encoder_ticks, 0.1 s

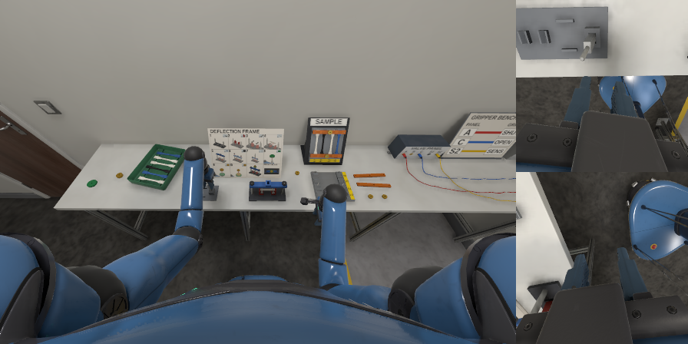R joints 10 -4 114 0 -110 83, 400 -270 132, 0 0 -100, -100 4 0, 40. L joints 4 21 86 1 -107 -16, 560 249 155, 0 -1 -100, -21 -98 1, 30. Torso joints 830. Base. Head 0 54. Camera 103 0 897, 59 0 -81, 0 -100 0
2158,2006,3346,2047,793,2988,40,2096,2292,3023,2054,828,1867,30,830,0,0,2048,2049,2662

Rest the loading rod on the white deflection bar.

2158,2006,3346,2047,793,2988,40,2113,2285,3007,2054,853,1940,30,830,0,0,2048,2049,2662
